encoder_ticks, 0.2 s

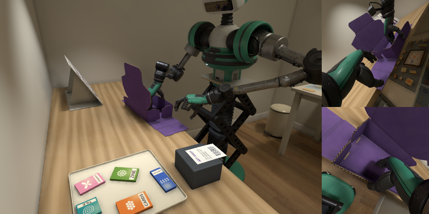R joints 28 20 -40 111 20 -101 42, 411 -66 36, -33 -3 -94, 94 5 -33, 74, tips 19 15 126, 21 105 125, 4 105 125, -12 107 121, -28 103 103. L joints -15 81 -21 134 -4 -11 63, 373 160 72, 34 -30 -89, -68 57 -45, 68, tips 15 -5 125, 23 -88 125, 6 -88 125, -10 -40 66, -21 -39 59. Torso joints 293. Base. Camera 857 893 475, -40 -83 -39, -90 43 1
2366,2281,1587,3314,2280,895,2524,74,19,15,126,21,105,125,4,105,125,-12,107,121,-28,103,103,1877,2969,1814,3571,2003,1927,2764,68,15,-5,125,23,-88,125,6,-88,125,-10,-40,66,-21,-39,59,293,0,0,2048

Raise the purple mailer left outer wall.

2364,2278,1587,3295,2289,897,2518,76,19,17,126,21,106,124,5,111,125,-12,107,122,-28,105,102,1817,2937,1837,3589,1905,1893,2708,68,15,-5,125,23,-88,125,6,-88,125,-10,-40,66,-21,-40,59,294,0,0,2048
